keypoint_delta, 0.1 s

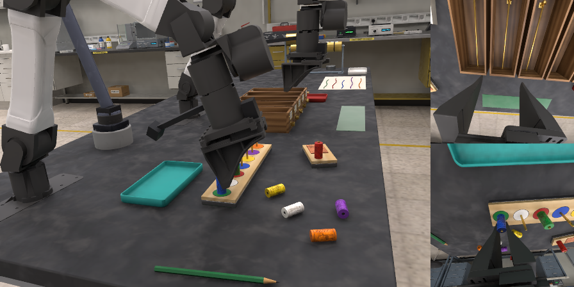R -2 248 561, 31 95 -6, 19 0 98, 15. L 196 179 1023, -2 100 1, 46 0 89, 75. Camera 287, -2 31 95, 100 7 0

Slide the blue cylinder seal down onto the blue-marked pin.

R500497500502500510498500490 L500500500
